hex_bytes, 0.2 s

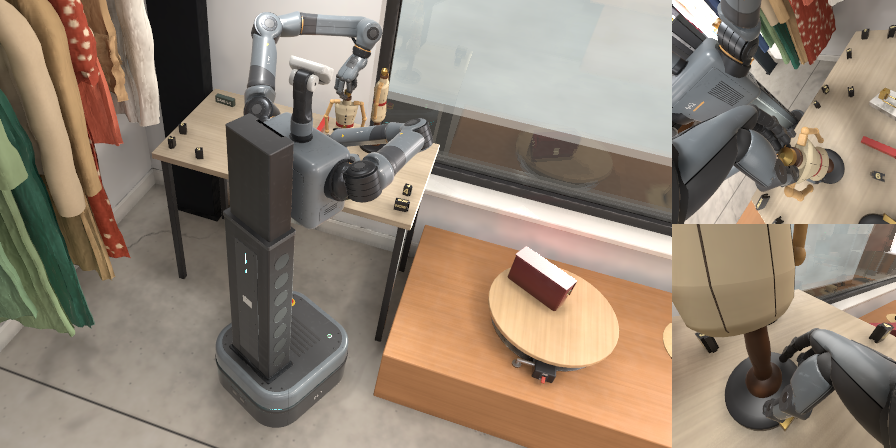R 143 1398 1830, -25 83 49, 93 6 36, 41, tips 19 6 124, 27 84 125, 6 44 74, -13 41 66. L 127 1074 1855, 14 98 16, 66 -21 72, 35, tips 17 -21 123, 26 -72 124, 6 -72 124, -13 -40 67. Base. Camera 1428, 5 68 73, 100 -8 0

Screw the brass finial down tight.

8008008008008008009138008008008008008008008008008008008007FB7F980381591D305A35800800800800800800800800800800800800800800800
